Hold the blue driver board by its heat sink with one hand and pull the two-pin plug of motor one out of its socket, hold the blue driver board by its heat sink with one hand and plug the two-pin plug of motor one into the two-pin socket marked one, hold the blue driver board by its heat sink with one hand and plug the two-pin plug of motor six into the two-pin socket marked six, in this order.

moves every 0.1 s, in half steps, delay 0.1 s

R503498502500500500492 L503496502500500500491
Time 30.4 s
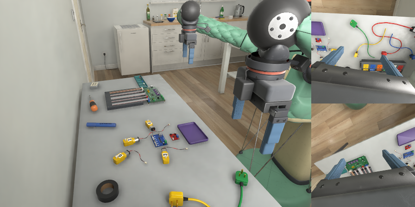C529 R537571487500600500509500400110e557535610 L547567333500600500509500400110e667542304

R496502495500510500500 L497500510496508499500
R487506481500526500484 L491508523487522498482
R476512468500542500500 L481518536478536496500
R471518459500554500492 L476526547474548496472
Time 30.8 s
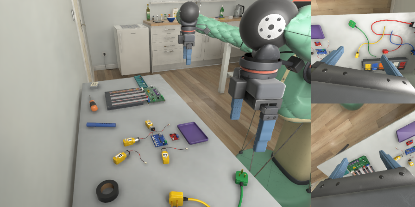C529 R535573484500600500496500400094e556535608 L546569335501600494498494400102e665540305

R469522455499560502500e480494446 L474528553471554496500e449462522
R468522449499562502492e481490441 L474528556469556495491e448460524
R466520448499564502500 L474526556468556494500e444464526
R467520451499564502492 L474528556469556495491e447470525
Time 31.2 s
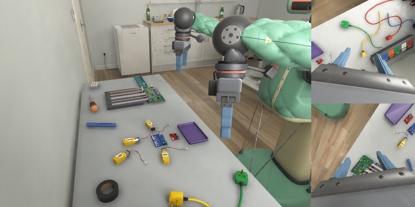C529 R528578473501600500453501412078e553532598 L539576346498596471459473413073e656533308

R467522451499564502500 L473528554468556496500e447476525
R465522450499564502491 L473528554468556496491
R465522450500566500500 L471530556469558495500
R466522448500564500492 L471528556469558495490e447498521
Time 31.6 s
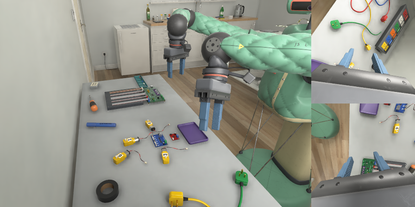C529 R520583462500600500417501445061e550531586 L533583358486587452427459446055e647528313

R467524446499564502500 L473530557469556495500e447512515
R467526444499564502492 L471532560469556495491e445526511
R465530442499564502500 L468536561469556495500e444520516
R466536438499566502495 L466540567468558496494e443510523
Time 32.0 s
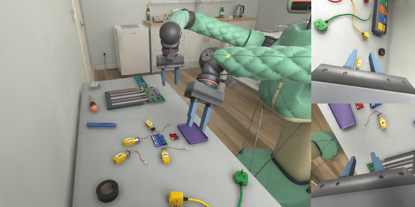C529 R512589449501600500401501490045e547530573 L526590370467576443411455491036e637529316

R466536435499566502500 L462540572468558496500e442518522
R467536434499564502500 L464540570469558495500e445540514
R467536434500564503500 L464540570468558494500e447534515
R468536432500566503500 L463542567468558496500e450524521
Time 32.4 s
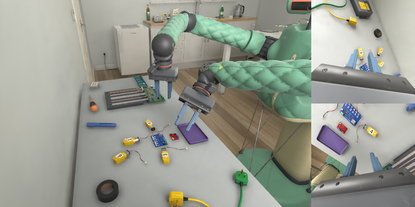C529 R505598435501600500407501538040e545532557 L517600384446564445416463540030e626533319

R468536435499566502500 L464540570468558496500e454536516
R468536435499564502500 L464540570469558495500e457538515
R467536436499562502500 L463540567469556495500e460516520
R469534438499560502500 L464536566471554496500e465528514
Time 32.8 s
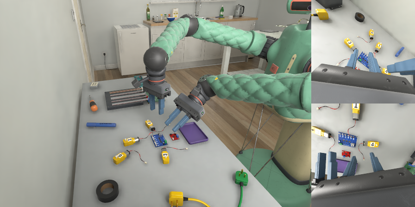C529 R497607420500600500436500577040e545535539 L508609399428555458441481578030e617539323

R473530446499556502500 L470532558474548496500e471544506
R479524455499546502500 L476528547480540497500e477528508
R487514471499530502500 L484516533486528499500
hold
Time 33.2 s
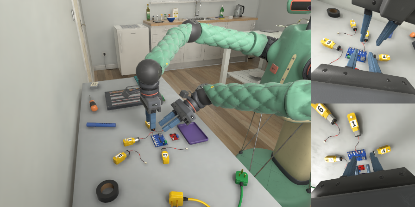C529 R492614408500600500470500595040e547540523 L502617410418552474469499595030e611543325

R500494503 L500496503500502500500
hold
R502498501500500500500
hold
